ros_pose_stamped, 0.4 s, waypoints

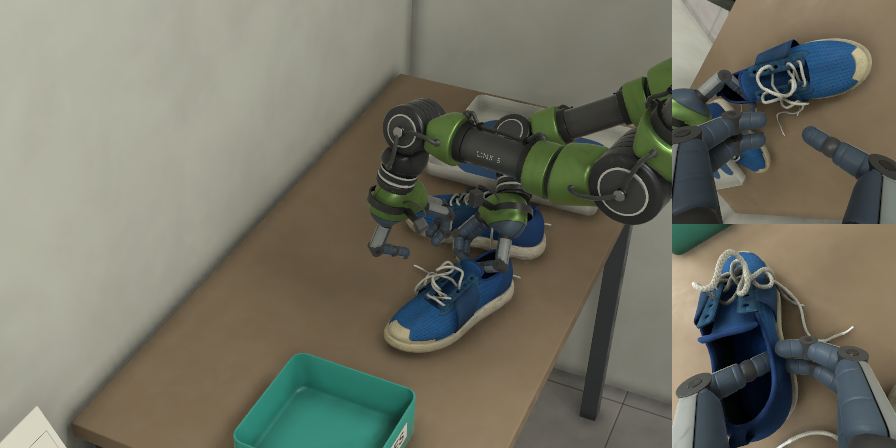R 498 37 50, 36 55 -75, 82 -57 -3, 1, tips 0 -14 126, 12 1 126, -12 7 130. L 545 117 134, -24 -30 -92, 64 67 -38, 34, tips 0 27 129, 12 -25 131, -12 -25 131. Base. Camera 23 1438 1213, 37 -72 -59, -89 -45 -1
right_pose: {position: {x: 0.4977, y: 0.0366, z: 0.0495}, orientation: {x: -0.831, y: -0.430, z: -0.306, w: 0.175}}
right_gripper: {position: 0.0008}
right_thumb: {thumb_x: 0.0000, thumb_y: -0.0139, thumb_z: 0.1262}
right_index: {index_x: 0.0115, index_y: 0.0007, index_z: 0.1264}
right_middle: {middle_x: -0.0115, middle_y: 0.0073, middle_z: 0.1299}
left_pose: {position: {x: 0.5452, y: 0.1170, z: 0.1344}, orientation: {x: -0.363, y: -0.911, z: 0.186, w: 0.060}}
left_gripper: {position: 0.0344}
left_thumb: {thumb_x: 0.0000, thumb_y: 0.0266, thumb_z: 0.1294}
left_index: {index_x: 0.0115, index_y: -0.0245, index_z: 0.1307}
left_middle: {middle_x: -0.0115, middle_y: -0.0252, middle_z: 0.1307}
base: {forward: 0.0000, left: 0.0000, turn_left: 0.000}

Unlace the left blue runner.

right_pose: {position: {x: 0.4956, y: 0.0367, z: 0.0405}, orientation: {x: -0.825, y: -0.435, z: -0.321, w: 0.164}}
right_gripper: {position: 0.0000}
right_thumb: {thumb_x: 0.0000, thumb_y: -0.0002, thumb_z: 0.1181}
right_index: {index_x: 0.0115, index_y: -0.0046, index_z: 0.1237}
right_middle: {middle_x: -0.0115, middle_y: -0.0043, middle_z: 0.1226}
left_pose: {position: {x: 0.5253, y: 0.1271, z: 0.1317}, orientation: {x: -0.298, y: -0.927, z: 0.220, w: 0.057}}
left_gripper: {position: 0.0347}
left_thumb: {thumb_x: 0.0000, thumb_y: 0.0264, thumb_z: 0.1293}
left_index: {index_x: 0.0115, index_y: -0.0246, index_z: 0.1308}
left_middle: {middle_x: -0.0115, middle_y: -0.0250, middle_z: 0.1308}
base: {forward: 0.0000, left: 0.0001, turn_left: 0.000}
